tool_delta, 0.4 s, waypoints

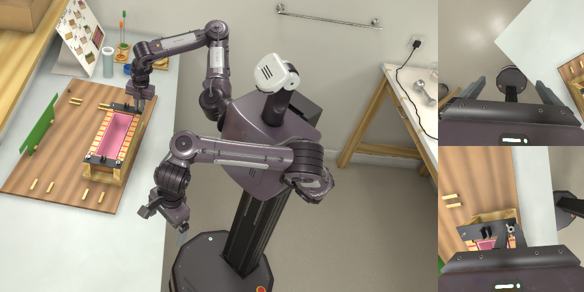R -143 1152 1362, 0 100 0, 98 0 -20, 14. L 20 952 646, 0 100 0, -69 0 73, 110. Base. Camera 1280, 12 69 71, 99 -17 0

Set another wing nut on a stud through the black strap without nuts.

R502501501500500500531 L499500500500500500500 B500500500
